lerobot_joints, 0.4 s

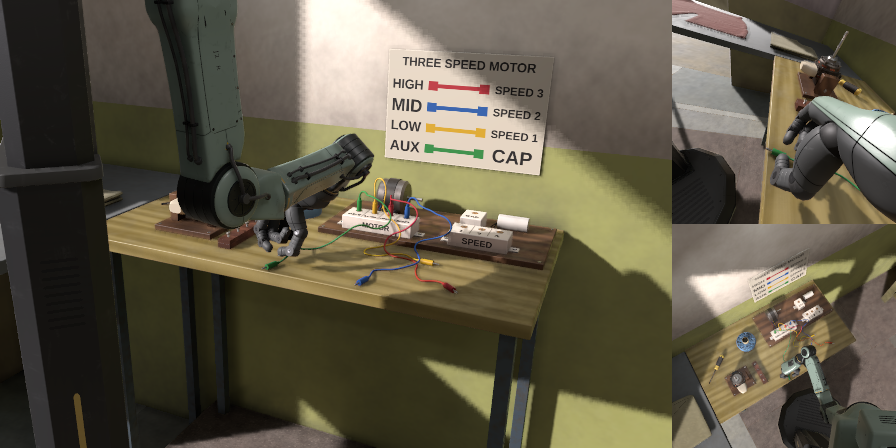R joints -31 -1 96 40 -105 -71, 270 265 829, -27 -13 -95, -42 91 -1, 9, tips 23 36 129, 24 76 130, 8 52 89, -14 48 80. Torso joints 741. Base. Camera -87 -927 1330, 36 87 -33, 93 -37 2
{"j1.pos": -30.9, "j2.pos": -0.9, "j3.pos": 96.4, "j4.pos": 39.8, "j5.pos": -104.5, "j6.pos": -70.8, "grip.pos": 8, "thumb_x.pos": 22.6, "thumb_y.pos": 36.4, "thumb_z.pos": 128.5, "index_x.pos": 23.9, "index_y.pos": 76.1, "index_z.pos": 130.3, "middle_x.pos": 8.1, "middle_y.pos": 52.4, "middle_z.pos": 89.5, "ring_x.pos": -13.5, "ring_y.pos": 48.4, "ring_z.pos": 79.6, "t1.pos": 740.8, "forward.pos": 0.0, "left.pos": 0.0, "turn_left.pos": 0.0}

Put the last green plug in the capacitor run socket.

{"j1.pos": -30.7, "j2.pos": 0.3, "j3.pos": 92.8, "j4.pos": 40.2, "j5.pos": -104.7, "j6.pos": -71.4, "grip.pos": 8, "thumb_x.pos": 22.4, "thumb_y.pos": 36.1, "thumb_z.pos": 128.6, "index_x.pos": 23.9, "index_y.pos": 76.3, "index_z.pos": 130.3, "middle_x.pos": 8.1, "middle_y.pos": 52.4, "middle_z.pos": 89.6, "ring_x.pos": -13.5, "ring_y.pos": 48.5, "ring_z.pos": 79.7, "t1.pos": 740.9, "forward.pos": 0.0, "left.pos": 0.0, "turn_left.pos": 0.0}
